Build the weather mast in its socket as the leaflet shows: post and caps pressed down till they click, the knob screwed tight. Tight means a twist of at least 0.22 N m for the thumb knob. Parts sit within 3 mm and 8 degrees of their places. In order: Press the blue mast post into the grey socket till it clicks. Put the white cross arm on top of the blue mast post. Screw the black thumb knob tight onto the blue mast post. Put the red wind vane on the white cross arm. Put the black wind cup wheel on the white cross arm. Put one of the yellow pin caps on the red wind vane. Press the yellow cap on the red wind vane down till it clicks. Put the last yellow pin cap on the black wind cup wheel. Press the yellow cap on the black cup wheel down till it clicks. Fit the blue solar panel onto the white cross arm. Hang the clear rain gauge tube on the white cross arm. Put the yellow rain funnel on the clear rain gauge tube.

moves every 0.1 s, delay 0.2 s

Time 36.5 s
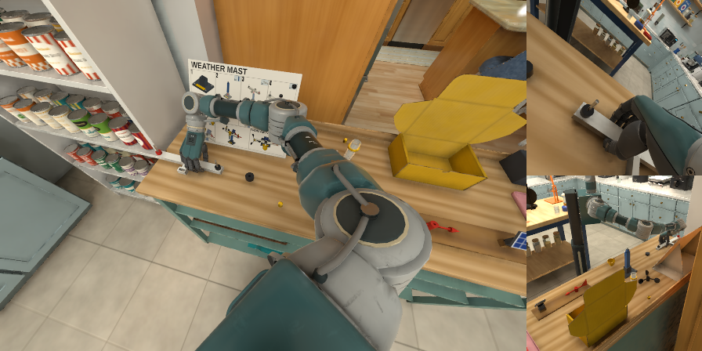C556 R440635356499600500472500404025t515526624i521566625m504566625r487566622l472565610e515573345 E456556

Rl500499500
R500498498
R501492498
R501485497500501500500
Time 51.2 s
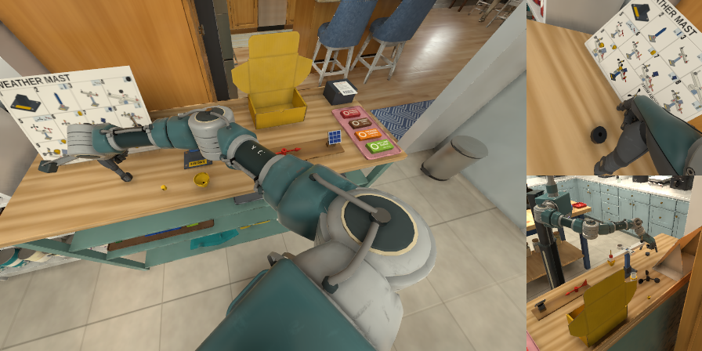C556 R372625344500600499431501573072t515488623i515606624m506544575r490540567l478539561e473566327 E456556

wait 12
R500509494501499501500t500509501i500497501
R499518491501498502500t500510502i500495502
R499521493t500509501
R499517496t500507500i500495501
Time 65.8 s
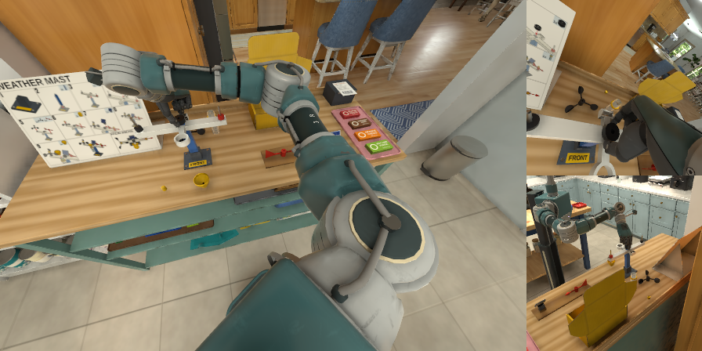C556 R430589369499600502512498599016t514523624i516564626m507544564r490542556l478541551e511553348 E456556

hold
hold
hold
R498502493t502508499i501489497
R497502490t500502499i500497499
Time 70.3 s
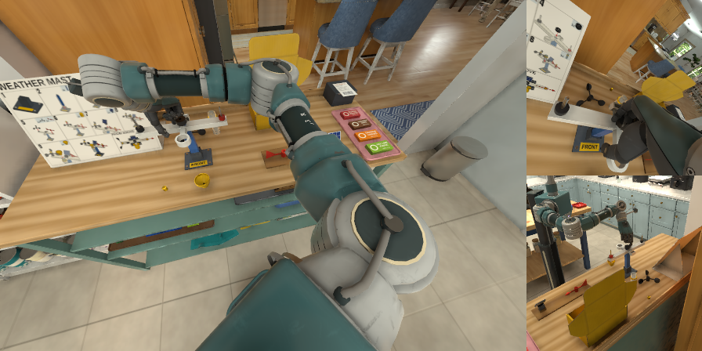C556 R425591362499600501512499599027t515516625i517573625m507543574r490540566l478539559e506551347 E456556

R512500505i498505500
R514500503
R511499505i498501500
R505499508i498498500
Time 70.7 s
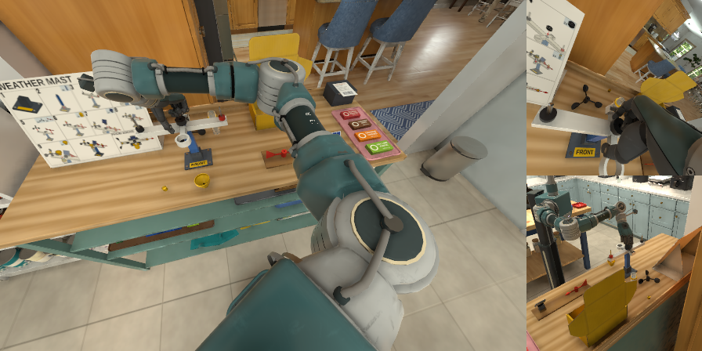C556 R429591365499600501512499599031t515516625i516581625m507543574r490540566l478539559e510551347 E456556

Ri500497500
R499500501
hold
hold
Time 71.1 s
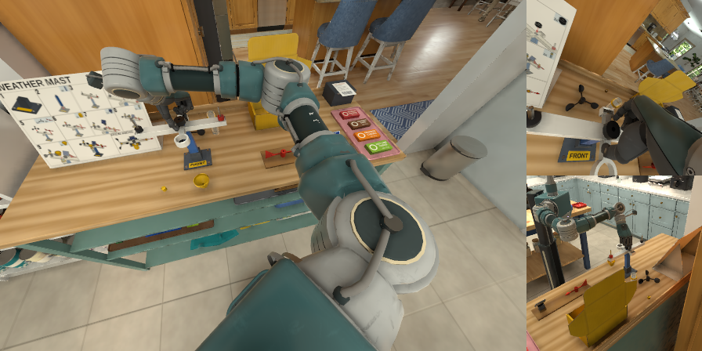C556 R430591368499600501512499599030t515516625i515578625m507543574r490540566l478539559e511551348 E456556

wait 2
R499499498
hold
R499499498
hold
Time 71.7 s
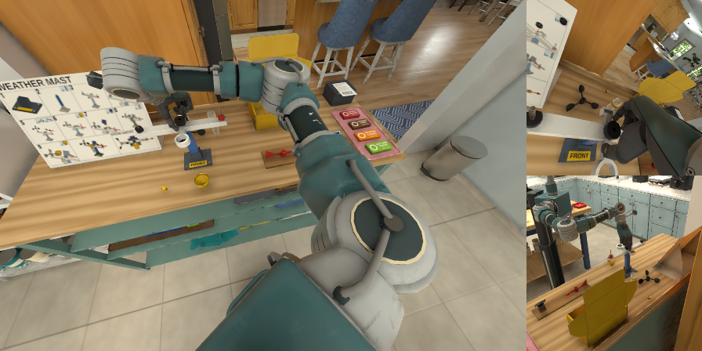C556 R430591368499600502512499599029t515516625i515578625m507543574r490540566l478539559e511551348 E456556

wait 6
R501499499
hold
hold
hold
hold
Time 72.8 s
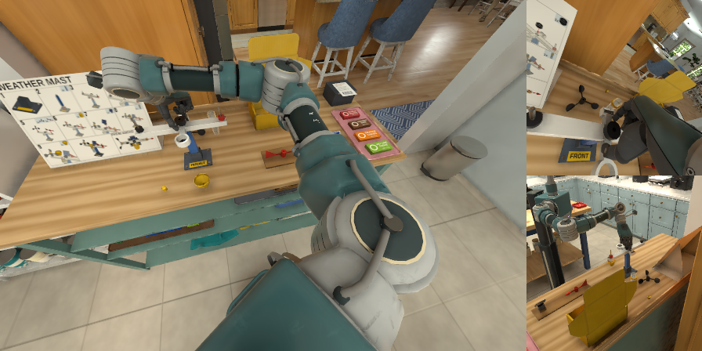C556 R430590368499600502512499599029t515516625i515578625m507543574r490540566l478539559e511551348 E456556

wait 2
R500499494
R500499490
R504500489
R509500489
R510500488i500498500e509497502
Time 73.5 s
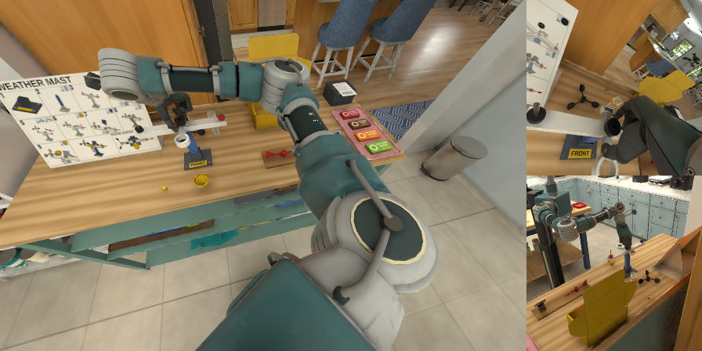C556 R431590366499600502512498599030t515516625i515579625m507543574r490540566l478539559e512552348 E456556

R507499487i500496500e506495501
R503499485e502495501
R499499485i501494500e498495500
R494499486i501493500
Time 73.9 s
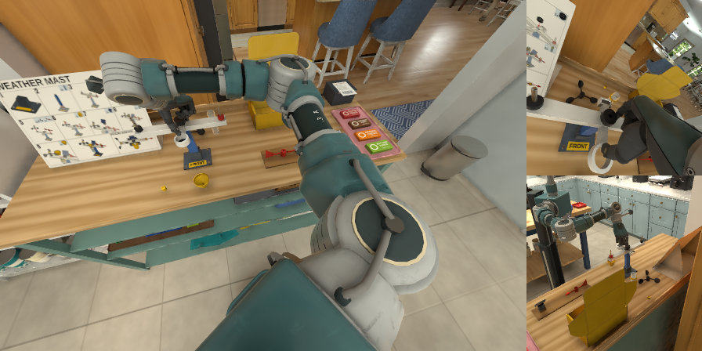C556 R434590361499600502512499599031t515516625i514581626m507543574r490540566l478539559e514550348 E456556

R490499488i501492500
R486499491
R483499494i503494499
R482500500
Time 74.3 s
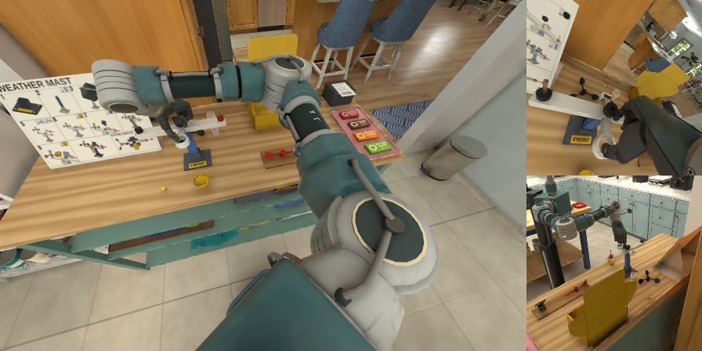C556 R431591357499600501513499599028t515516625i514574625m507543574r490540566l478539559e509550348 E456556

R485501505i502503500
R491500509i501505501
R495500511i500507501
R499499513i500508501
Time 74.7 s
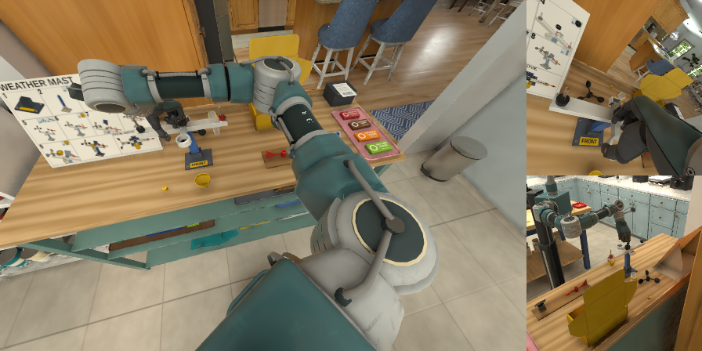C556 R426591358499600501512499599025t515516625i517570624m507543574r490540566l478539559e506550347 E456556

R502499513i499508501
R506499512i498508501
R509499510i498508500
R513500507
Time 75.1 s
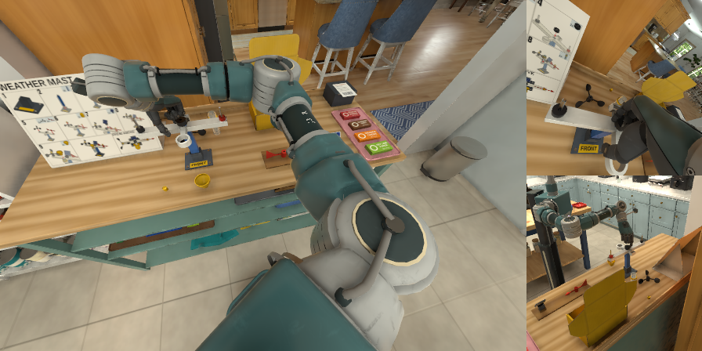C556 R426591363499600501512499599028t515516625i517575626m507543574r490540566l478539559e507550347 E456556

R515500502i498504500
R514499497i498501500
R512499494i499497500
R509500491i500496500
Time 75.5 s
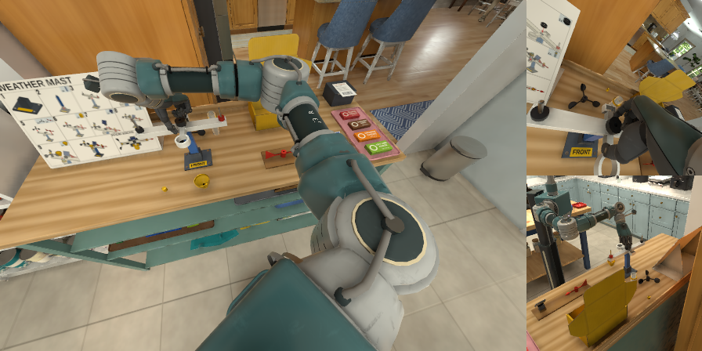C556 R431591365499600502512499599031t515516625i515582626m507543574r490540566l478539559e512550348 E456556

R506500488i501496500
R503499486i501497500
R499499485i501496500
R494499486
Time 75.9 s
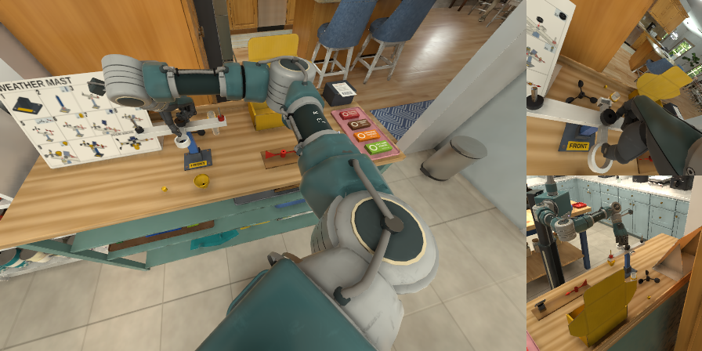C556 R434591361499600502512498599031t515516625i515581626m507543574r490540566l478539559e514551348 E456556

R490499487i501494500
R487499491i502493500
R483499494i503493500
R481500500
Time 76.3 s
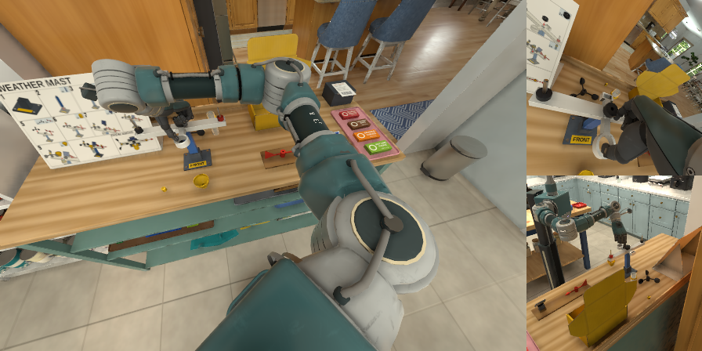C556 R431591357499600501513499599029t515516625i513577625m507543574r490540566l478539559e509551348 E456556

R484501505i502502500
R491501510i501504500
R495500511i500506500
R499499511i500506500
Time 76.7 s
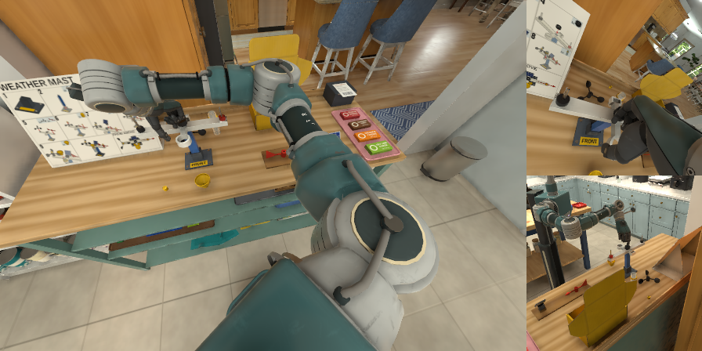C556 R426591358499600501512499599026t515516625i516571625m507543574r490540566l478539559e506551347 E456556

R502499512i499508501
R506499512i499508501
R510499510i498508501
R513499506i498507500
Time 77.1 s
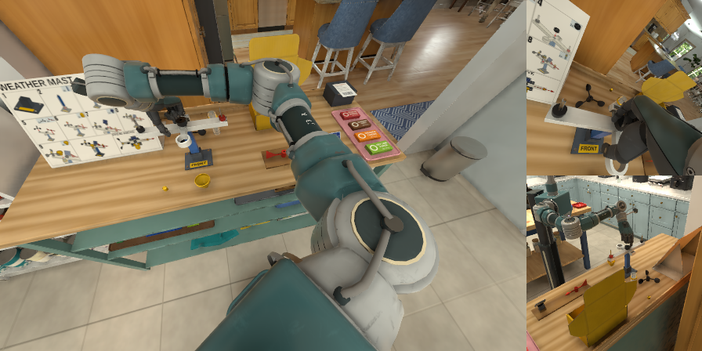C556 R426591363499600501512499599027t515516625i517574625m507543574r490540566l478539559e507551347 E456556

R514499503i497504500
R510499505
R504500508i499498500
R500500506i501496500
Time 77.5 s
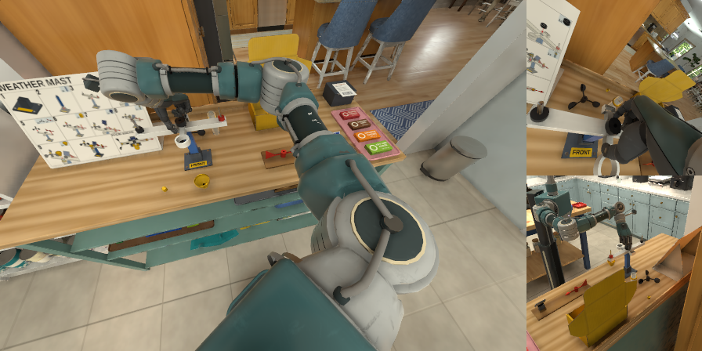C556 R430591366499600502512499599031t515516625i514582626m507543574r490540566l478539559e511551348 E456556

Ri501496500
hold
hold
hold
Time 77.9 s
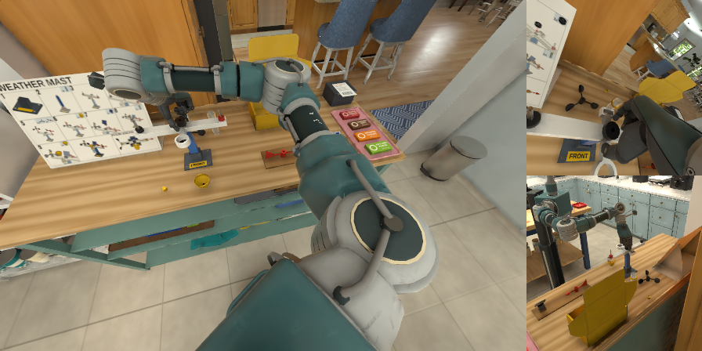C556 R431591368499600502512499599029t515516625i515578626m507543574r490540566l478539559e512551348 E456556

hold
R499499498
hold
R499499498
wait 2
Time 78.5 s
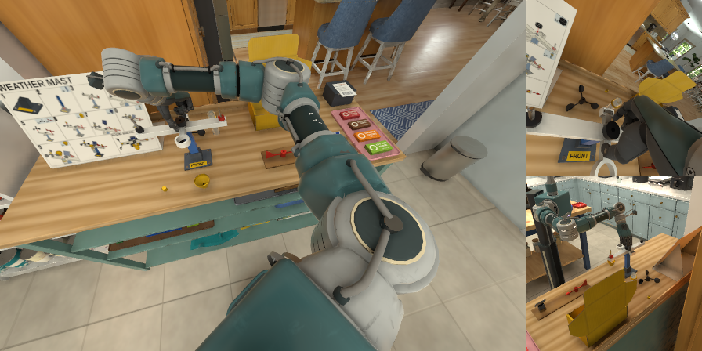C556 R430591368499600502512499599029t515516625i515578626m507543574r490540566l478539559e511551348 E456556

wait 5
R501500499
hold
hold
hold
hold
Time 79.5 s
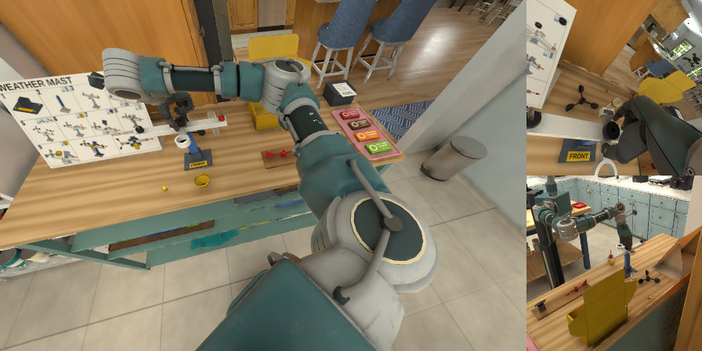C556 R430591368499600502512499599029t515516625i515578626m507543574r490540566l478539559e511551348 E456556

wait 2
R500500498500478501500
R500500498499456501500
R502500499499447500500e547502504
R501499499499446501500
R499499498499450501500
